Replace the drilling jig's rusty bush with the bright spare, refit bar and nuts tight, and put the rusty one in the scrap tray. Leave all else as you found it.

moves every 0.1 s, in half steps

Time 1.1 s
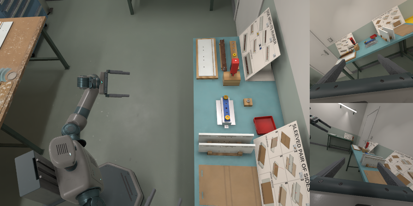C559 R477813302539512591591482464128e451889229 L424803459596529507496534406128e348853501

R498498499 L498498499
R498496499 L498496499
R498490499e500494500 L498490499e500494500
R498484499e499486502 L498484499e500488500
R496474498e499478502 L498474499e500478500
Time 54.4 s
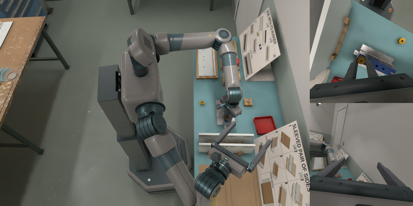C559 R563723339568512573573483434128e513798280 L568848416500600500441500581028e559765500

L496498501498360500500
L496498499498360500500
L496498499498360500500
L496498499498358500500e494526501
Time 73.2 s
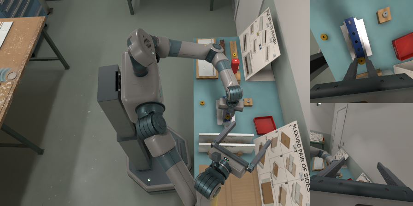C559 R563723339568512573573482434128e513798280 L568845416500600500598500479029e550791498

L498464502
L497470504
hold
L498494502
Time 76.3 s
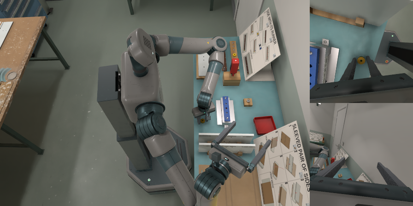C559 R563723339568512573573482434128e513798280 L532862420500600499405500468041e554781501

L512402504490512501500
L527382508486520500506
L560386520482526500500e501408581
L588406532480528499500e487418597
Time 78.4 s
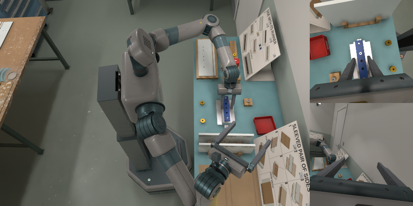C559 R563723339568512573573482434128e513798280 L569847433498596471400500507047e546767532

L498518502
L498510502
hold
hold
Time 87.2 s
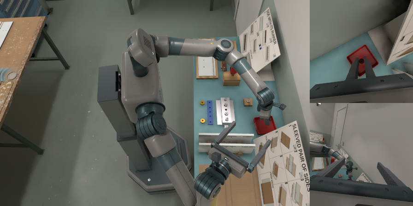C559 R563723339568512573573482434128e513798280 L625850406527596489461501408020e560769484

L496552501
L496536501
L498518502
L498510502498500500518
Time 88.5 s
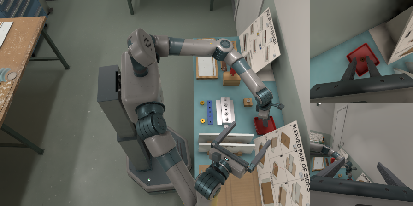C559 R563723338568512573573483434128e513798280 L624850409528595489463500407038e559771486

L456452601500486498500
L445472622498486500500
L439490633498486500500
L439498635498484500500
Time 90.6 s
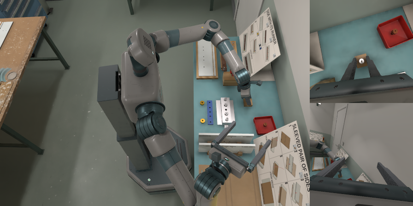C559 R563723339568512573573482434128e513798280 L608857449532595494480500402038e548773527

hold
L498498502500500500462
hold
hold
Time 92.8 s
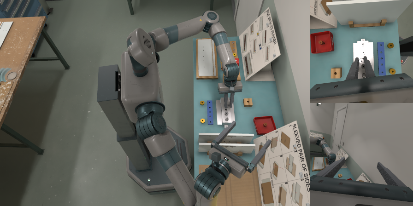C559 R563723339568512573573482434128e513798280 L570844433500595469400500500020e546763534

hold
hold
hold
hold
L498504502
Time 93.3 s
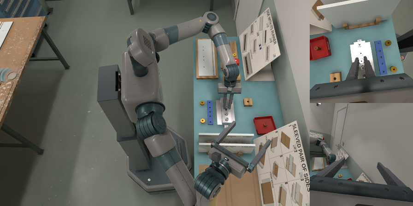C559 R563723339568512573573482434128e513798280 L569846433498595468400500507020e546764534

L498512502
L498516502
L498518502
L498518502
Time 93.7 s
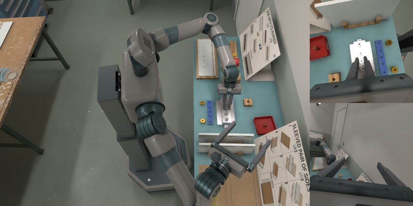C559 R563723339568512573573482434128e513798280 L569848433498595468400500507020e545766534

L498520502
L498520502
L498516502
hold
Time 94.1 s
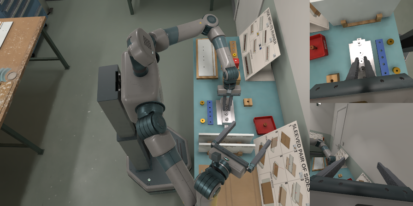C559 R563723339568512573573482434128e513798280 L569852433498595468400500507020e545768534

hold
L498500502
hold
hold
L498500502500502500518
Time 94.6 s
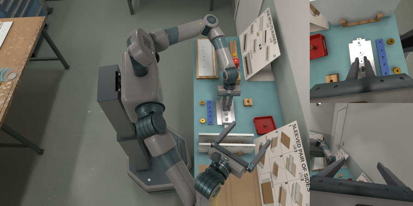C559 R563723339568512573573482434128e513798280 L569852433498595468400500507022e545768533

hold
hold
hold
L496486501
L495466503e503474505
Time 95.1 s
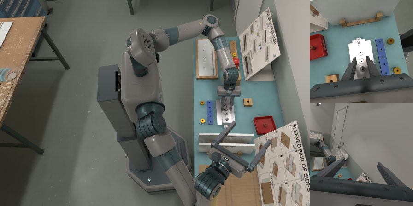C559 R563723339568512573573482434128e513798280 L569852433498595468400500508038e545768533

L477448503500498498500
L449442505502498498500
L412458506504498499507
L386482506504500501500
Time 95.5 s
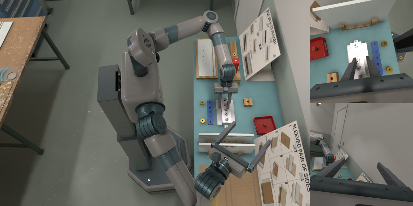C559 R563723339568512573573482434128e513798280 L562844433499595469400501507045e545763536

L386518506504500501500
L408552506504500501500
L443566504504500501500e495546491
L471562504504500503500
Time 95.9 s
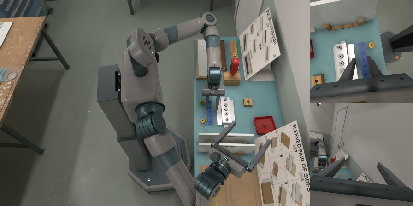C559 R563723339568512573573482434128e513798280 L546850434499596471400501507045e543769537

L488542502
L496522501
hold
hold
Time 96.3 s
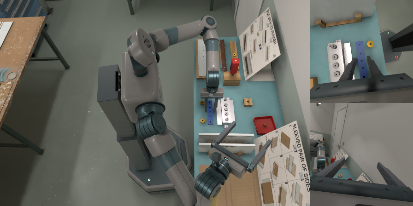C559 R563723339568512573573483434128e513798280 L545856434498596472400500507045e543772536

hold
hold
L500516502
L500534502
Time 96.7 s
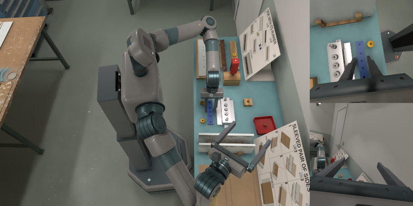C559 R563723339568512573573482434128e513798280 L545857434498596472400500507045e543772535

L497540504
L498530502
L498518502
hold
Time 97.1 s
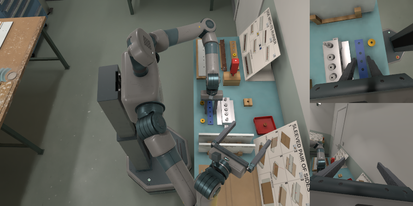C559 R563723339568512573573482434128e513798280 L545862434498596472400500507045e542776535

hold
L498500502
L498500502500498498460
L498500502500498498460
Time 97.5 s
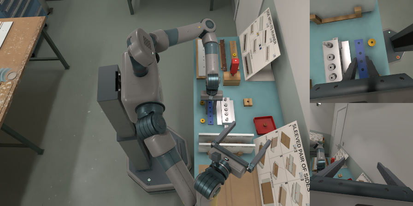C559 R563723339568512573573482434128e513798280 L545863434499596472400501506033e542777535

L498498502500500500467
hold
hold
hold
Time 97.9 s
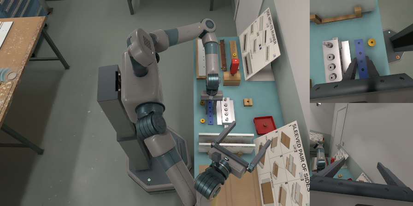C559 R563723339568512573573482434128e513798280 L545863434498596472400500507034e542777535

L498474502
L498448502e510464503
L502412500e516438502
L510392501
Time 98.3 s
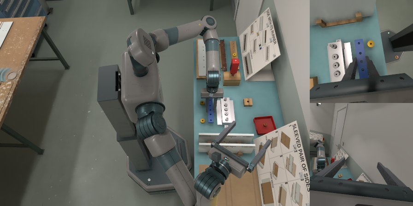C559 R563723339568512573573482434128e513798280 L545853434499596472400500507034e543772536

L536390499
L565406497
L598440495
L612472495
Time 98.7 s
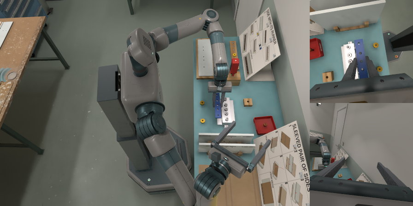C559 R563723339568512573573482434128e513798280 L557839433498596472400500507034e546760535

L595504497
L567522497e511506479
L532530500
L512528502
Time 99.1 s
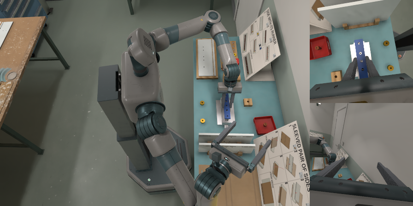C559 R563723339568512573573483434128e513798280 L569843433498596472400500507034e548760532

L502526502
L498524502
L498518502
hold
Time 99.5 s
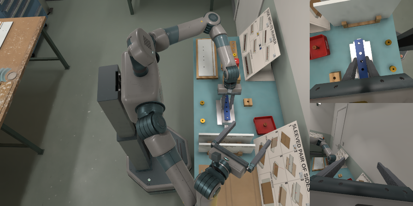C559 R563723339568512573573482434128e513798280 L569846433498596472400500507034e547763532

hold
hold
L498500502
L498502500
L500506500
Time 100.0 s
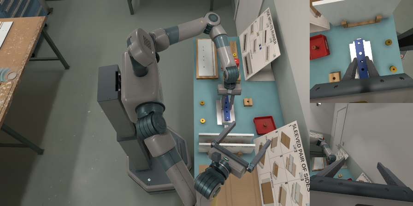C559 R563723339568512573573482434128e513798280 L569847433498596472400500507034e547763531

L500510502
L500512502
L498512502
L498508502
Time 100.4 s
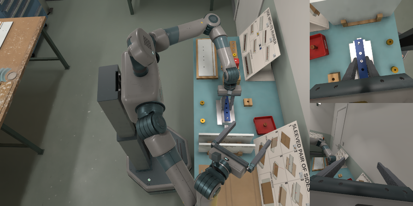C559 R563723339568512573573482434128e513798280 L569850433498596472400500507034e547765531

hold
hold
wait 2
L496500501500500500511
hold
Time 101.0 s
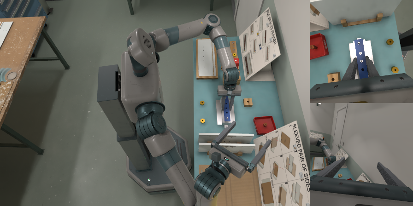C559 R563723339568512573573482434128e513798280 L569850433498596472400500507036e547765531

hold
hold
L498486502500506498500
L498464502501518494500
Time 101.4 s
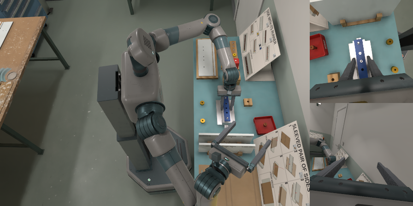C559 R563723339568512573573482434128e513798280 L569849433498596472400500508045e547765531

L480448495505528491500
L450448485512534489500
L411462472517536490500
L384478462519536491500e538468427
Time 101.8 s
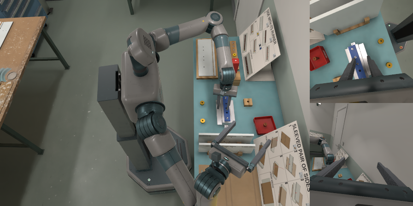C559 R563723339568512573573482434128e513798280 L560842429499598479404505528045e550759528

L367494455521536493500
L363506455521536495500
L374528458521536497500
L399556470521536497500
